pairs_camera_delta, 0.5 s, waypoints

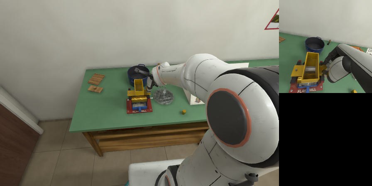R 57 -30 829, -26 58 77, 33 -70 64, 6, tips 15 47 175, 25 86 178, 10 64 89, -15 61 79, -31 60 72. Base. Head -5 48. Camera 767, 0 -67 -74

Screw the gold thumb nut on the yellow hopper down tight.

position x=+1 y=-2 z=+0 rotation rx=+0.1 ry=+0.3 rz=+0.3 grip=-6 thumb thumb_x=+0 thumb_y=-1 thumb_z=+0 index index_x=+0 index_y=+1 index_z=+0 middle middle_x=+0 middle_y=-1 middle_z=+0 ring ring_x=+0 ring_y=+1 ring_z=+0 little little_x=+1 little_y=+0 little_z=+0 | base forward=+0 left=+0 turn_left=+0.0
